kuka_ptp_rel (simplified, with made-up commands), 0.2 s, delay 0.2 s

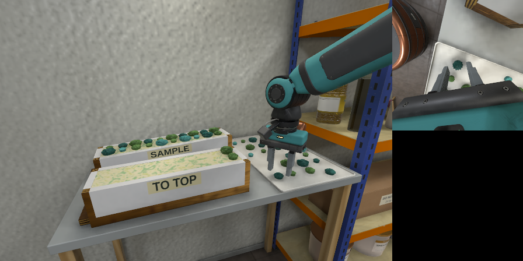R joints -17 3 117 0 59 72, 610 172 33, 0 0 -100, 82 57 0, 41. Camera 184 507 334, 92 -20 -33, -23 -97 -5

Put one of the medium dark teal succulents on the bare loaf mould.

PTP_REL {A1 0.00, A2 0.20, A3 0.20, A4 -0.01, A5 -0.27, A6 -0.01}
GRIP(34.7)
